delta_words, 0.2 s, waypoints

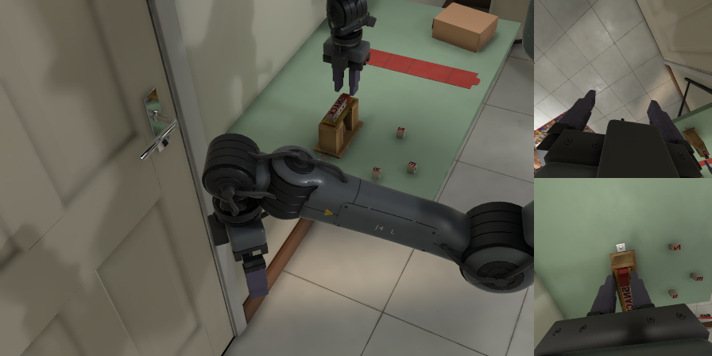R 106 883 1140, 0 100 0, 87 0 -50, 27. L -96 752 552, 0 100 0, -26 0 96, 94. Base. Camera 1806, -7 72 70, 100 9 0

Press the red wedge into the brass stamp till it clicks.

R right 0 tipaway 0 close 24 B500500500
